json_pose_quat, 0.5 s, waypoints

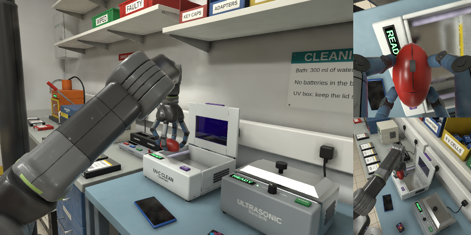R 242 527 151, -1 8 -100, 97 -22 -3, 68, tips 0 -42 146, 41 0 146, 2 42 146, -42 -1 146. Camera 317 -290 385, -6 98 -17, 100 7 2
{"arm": {"position": [0.242, 0.527, 0.151], "rotation": [0.036, -0.782, -0.622, -0.023], "gripper": 0.068, "thumb": [0.000, -0.042, 0.146], "index": [0.041, 0.000, 0.146], "middle": [0.002, 0.042, 0.146], "ring": [-0.042, -0.001, 0.146]}}

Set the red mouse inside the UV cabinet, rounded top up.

{"arm": {"position": [0.331, 0.570, 0.112], "rotation": [0.037, -0.708, -0.705, -0.020], "gripper": 0.053, "thumb": [0.000, -0.029, 0.143], "index": [0.024, -0.007, 0.141], "middle": [-0.004, 0.023, 0.141], "ring": [-0.024, 0.005, 0.141]}}
